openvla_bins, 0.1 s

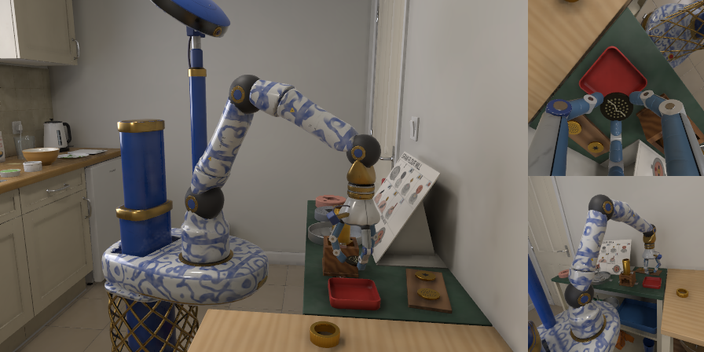R 215 191 940, -1 98 20, -15 -20 97, 44, tips 0 -29 146, 26 15 147, -26 15 146. Base. Camera 468, 0 -98 -20

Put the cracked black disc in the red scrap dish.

128 136 129 127 126 127 51 128 128 128 128 128 128 128 128 128 128 128 128
